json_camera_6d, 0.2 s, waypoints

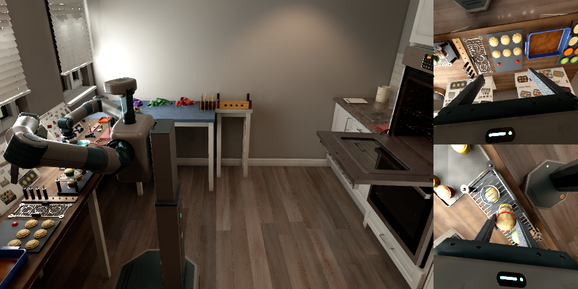R -882 110 1913, 0 91 42, 71 30 -64, 54. L -867 127 1385, -33 85 40, 1 42 -91, 126. Base. Camera 1057, 1 -91 -42
{"right": {"position": [-0.882, 0.110, 1.913], "rotation": [0.708, -0.293, 0.643, 0.707, 0.298, -0.642], "gripper": 0.054}, "left": {"position": [-0.867, 0.127, 1.385], "rotation": [0.943, 0.300, 0.148, 0.007, 0.424, -0.905], "gripper": 0.126}, "base": [0.000, 0.000, 0.000]}

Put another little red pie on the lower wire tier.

{"right": {"position": [-0.883, 0.131, 1.922], "rotation": [0.708, -0.294, 0.643, 0.707, 0.298, -0.642], "gripper": 0.064}, "left": {"position": [-0.867, 0.127, 1.385], "rotation": [0.943, 0.300, 0.147, 0.007, 0.423, -0.906], "gripper": 0.126}, "base": [0.000, 0.000, 0.000]}
